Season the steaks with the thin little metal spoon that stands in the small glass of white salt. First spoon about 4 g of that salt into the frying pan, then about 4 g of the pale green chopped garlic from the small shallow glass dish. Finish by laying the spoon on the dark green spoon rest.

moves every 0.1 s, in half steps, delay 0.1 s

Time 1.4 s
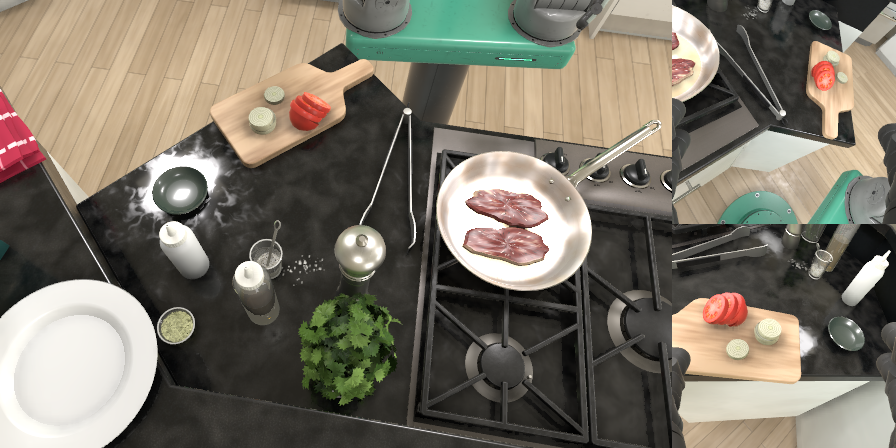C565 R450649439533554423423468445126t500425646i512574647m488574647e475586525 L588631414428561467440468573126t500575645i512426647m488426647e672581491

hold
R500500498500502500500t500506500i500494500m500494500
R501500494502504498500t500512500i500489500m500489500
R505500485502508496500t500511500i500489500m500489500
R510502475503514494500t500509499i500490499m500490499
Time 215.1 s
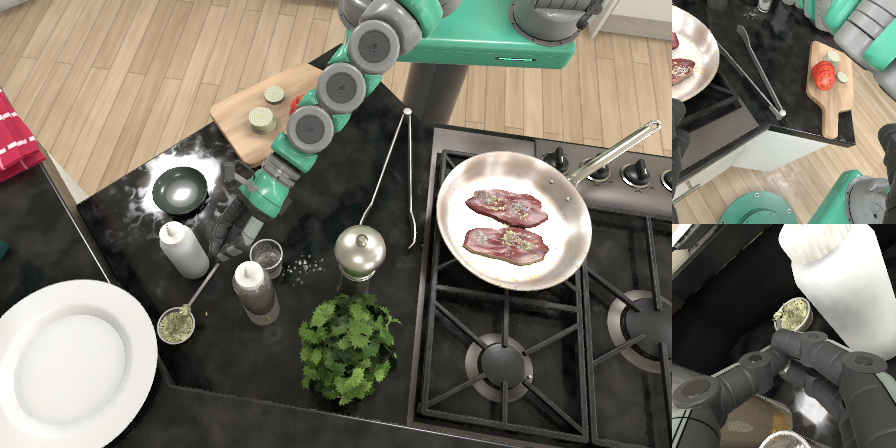C565 R457684324442542430455555571000t500495644i512500645m488503646e539629414 L588631414428561467440468573126t500575645i512426647m488426647e672581491

R506482522498484504500e508490519
R507478535500474502500e497484530
R503472554502462502500e476466539
R506468560502452500500e448442541
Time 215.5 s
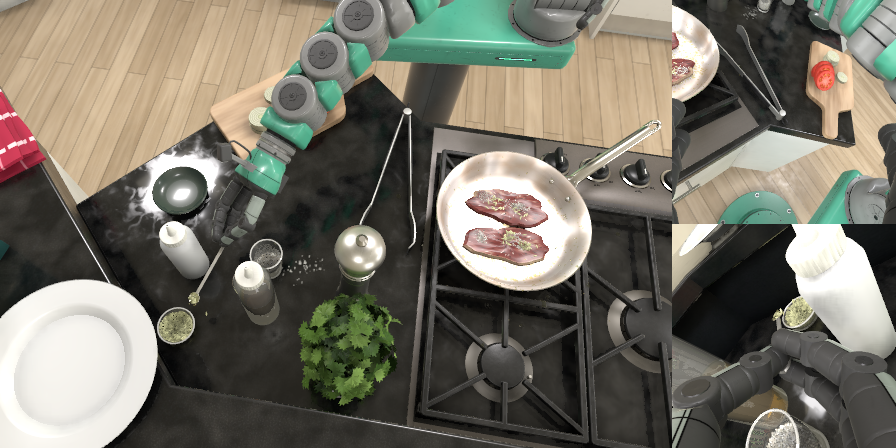C565 R458679332455541421442554561000t500495644i512500645m488503646e538625420 L588631414428561467440467573126t500575645i512426647m488426647e672581491

R508468558502448500500e418428542
R513472553502444498500e400428542
R521474548502442498500e403448538
R533476545500442498500
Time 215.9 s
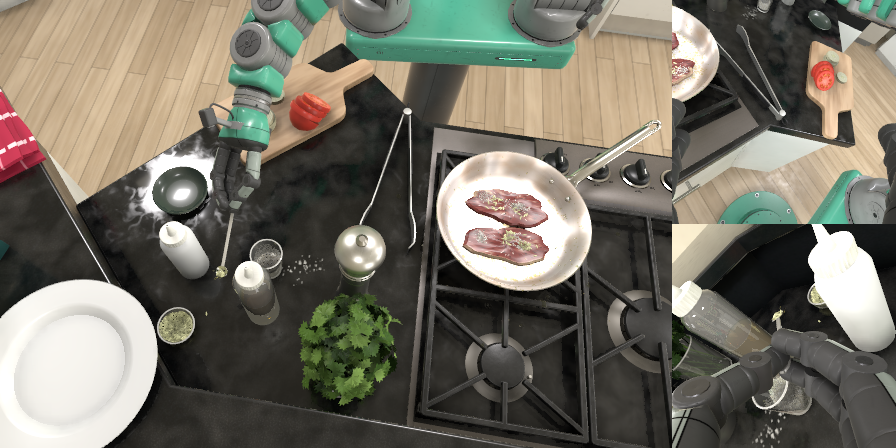C565 R463671344493541409421554530000t500495644i512500645m488503646e521612428 L588631414428560467440467573126t500575645i512426647m488426647e672581491

R544482538500442498500e428482521
R557488531500444498500e435482514
R571490523500446496500e452492507
R582492518500450496500e470500499
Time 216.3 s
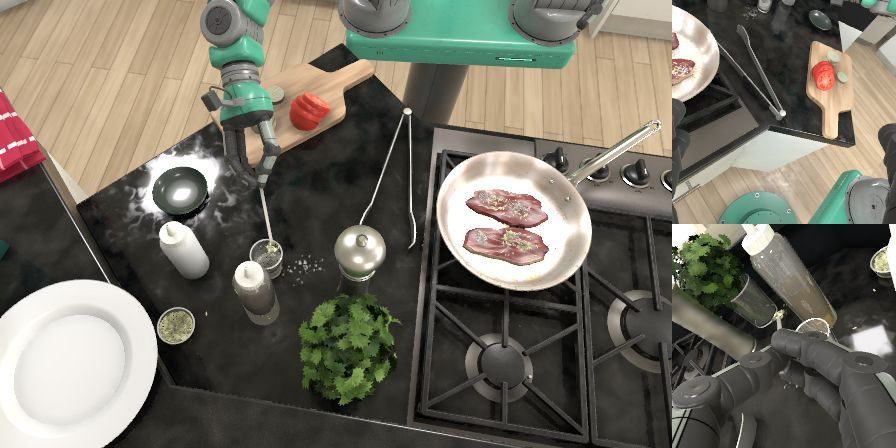C565 R477667350528540413416554498000t500495644i512500645m488503646e510609432 L588631414428561467440468573126t500575645i512426647m488426647e672581491

R592496511498452496500e474492497
R599500504498454496500
R602502500500458496500e491492489
R606506498500460498500e497488486
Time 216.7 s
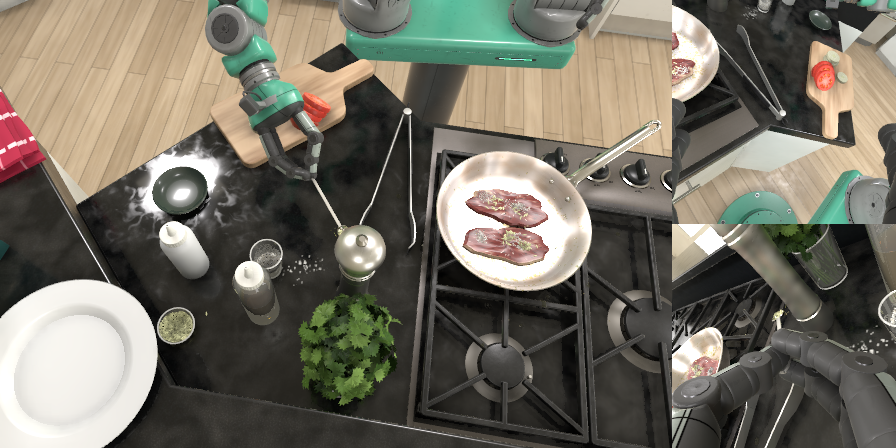C565 R496667351551538423421555475000t500495644i512500645m488503646e508607430 L588631414428561467440468573126t500575645i512426647m488426647e672581491

R606508494500464498500e496486484
R604510490500466498500
R601512486502468500500e512498477
R595514487502472500500e514500475
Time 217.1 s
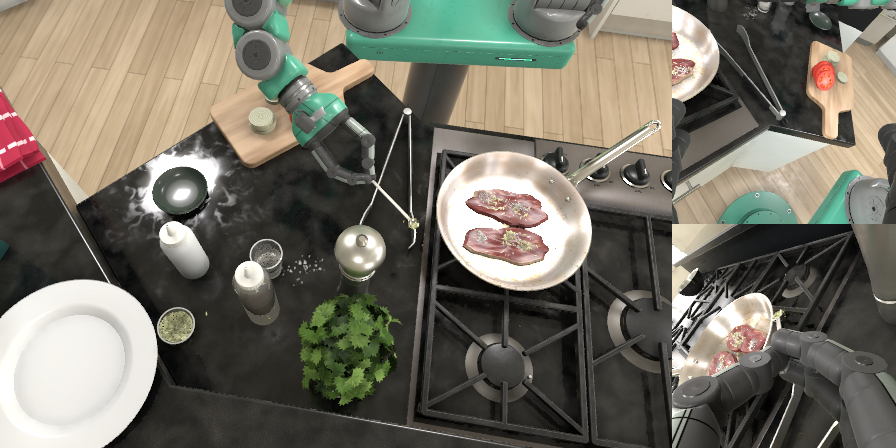C565 R519669349569538438430555456000t500495644i512500645m488503646e510606426 L588631414428561467439468573126t500575645i512426647m488426647e672581491

R589516487500476500500
R579518488500480500500
R571520487502482502500
R555518489502486502500
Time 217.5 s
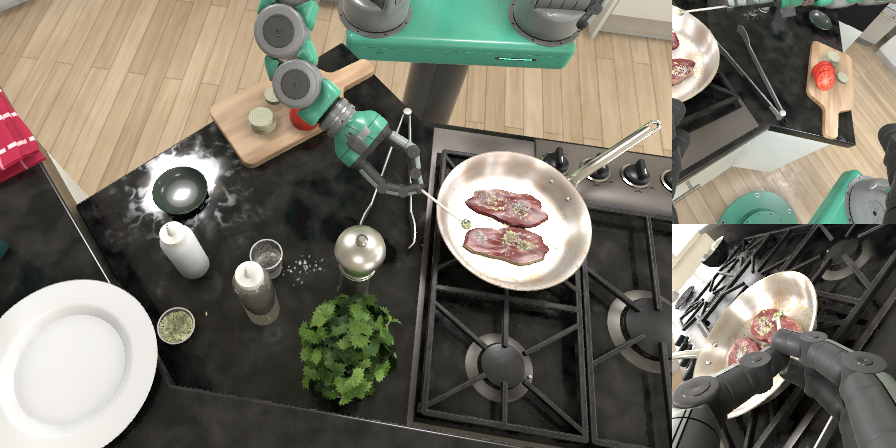C565 R537672347577539450437555445000t500495644i512500645m488503646e515608421 L588631414428561467439468573126t500575645i512426647m488426647e672581491

R541514492500490502500
R522508498
hold
R500500500
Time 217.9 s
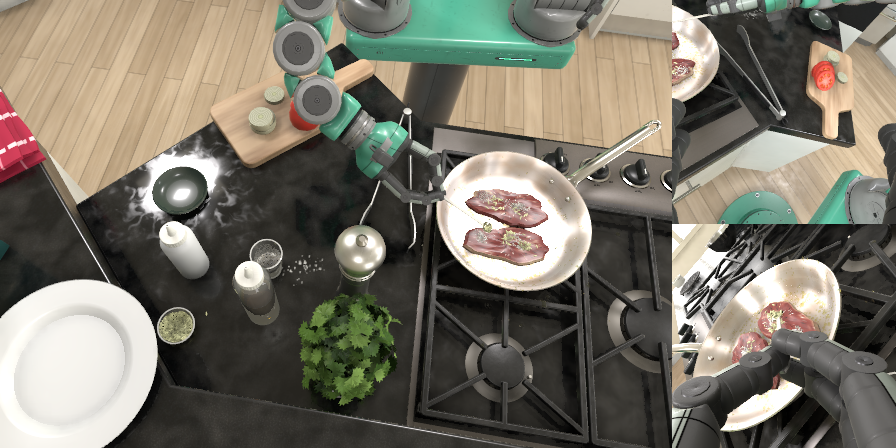C565 R542675346579539453439555443000t500495644i512500645m488503646e517609419 L588631414428561467440468573126t500575645i512426647m488426647e672581491

hold
hold
hold
R498498500
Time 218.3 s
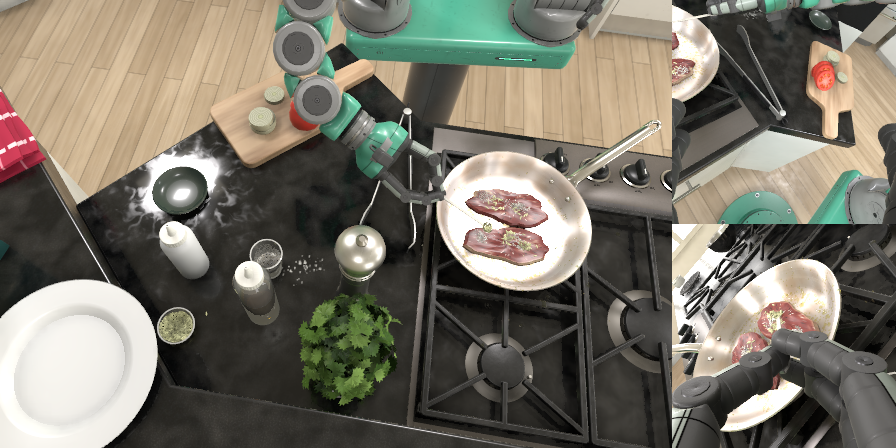C565 R542675346579539453439555443000t500495644i512500645m488503646e517609419 L588631414428561467440468573126t500575645i512426647m488426647e672581491

hold
hold
hold
hold
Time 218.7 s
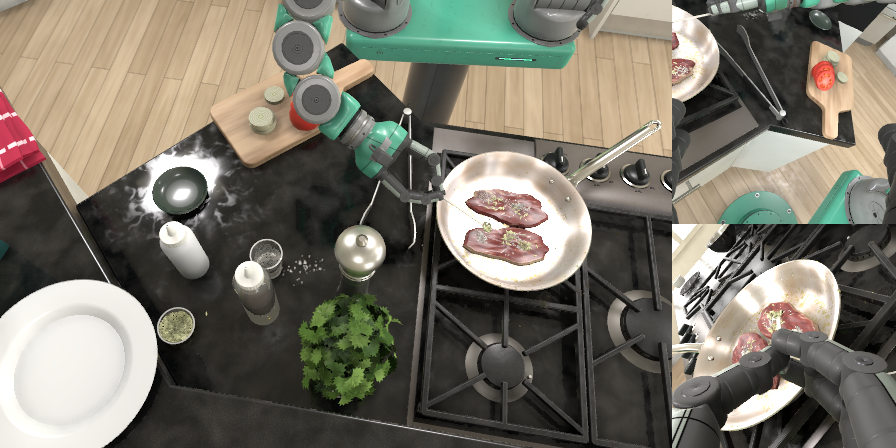C565 R542674346579539453439555443000t500495644i512500645m488503646e517609419 L588631414428561467440468573126t500575645i512426647m488426647e672581491

hold
hold
hold
hold
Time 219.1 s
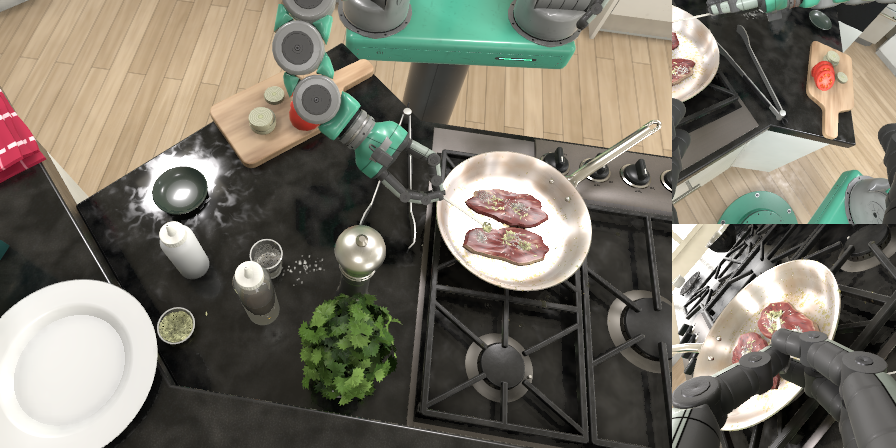C565 R542674346579539453439555443000t500495644i512500645m488503646e517609419 L588631414428561467440468573126t500575645i512426647m488426647e672581491

hold
hold
hold
hold
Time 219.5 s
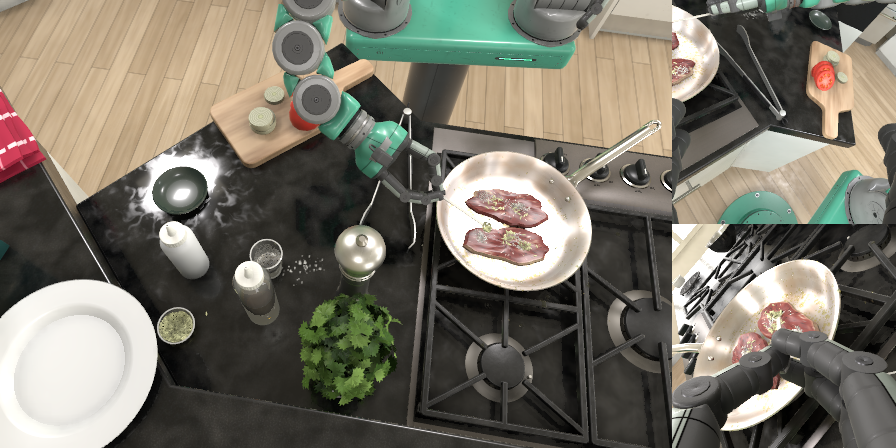C565 R542674346579539453439555443000t500495644i512500645m488503646e517609419 L588631414428561467440468573126t500575645i512426647m488426647e672581491

hold
hold
hold
hold
